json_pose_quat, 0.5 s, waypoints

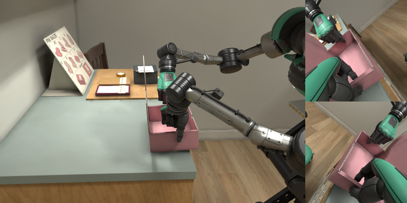R 504 -144 906, -1 -1 -100, 0 100 -1, 0, tips 15 36 124, 16 56 125, 6 44 65, -10 40 57, -21 40 52. L 502 75 905, 0 0 -100, -1 100 0, 0, tips 15 -37 124, 16 -57 125, 7 -44 64, -10 -41 57, -21 -41 52. Base. Camera 609 906 1347, -3 -93 -36, -100 3 1
{"right": {"position": [0.504, -0.144, 0.906], "rotation": [0.005, 0.000, -1.000, 0.003], "gripper": 0.000, "thumb": [0.015, 0.036, 0.124], "index": [0.016, 0.056, 0.125], "middle": [0.006, 0.044, 0.065], "ring": [-0.010, 0.040, 0.057], "little": [-0.021, 0.040, 0.052]}, "left": {"position": [0.502, 0.075, 0.905], "rotation": [0.001, -0.003, 1.000, -0.002], "gripper": 0.000, "thumb": [0.015, -0.037, 0.124], "index": [0.016, -0.057, 0.125], "middle": [0.007, -0.044, 0.064], "ring": [-0.010, -0.041, 0.057], "little": [-0.021, -0.041, 0.052]}, "base": [0.000, 0.000, 0.000]}

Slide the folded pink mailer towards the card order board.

{"right": {"position": [0.550, -0.229, 0.907], "rotation": [0.006, 0.029, -1.000, 0.000], "thumb": [0.016, 0.046, 0.120], "index": [0.018, 0.046, 0.122], "middle": [0.006, 0.045, 0.062], "ring": [-0.010, 0.042, 0.056], "little": [-0.021, 0.041, 0.051]}, "left": {"position": [0.538, -0.010, 0.907], "rotation": [0.002, -0.032, 0.999, 0.000], "thumb": [0.016, -0.046, 0.120], "index": [0.018, -0.048, 0.121], "middle": [0.007, -0.045, 0.062], "ring": [-0.010, -0.042, 0.056], "little": [-0.021, -0.042, 0.051]}}
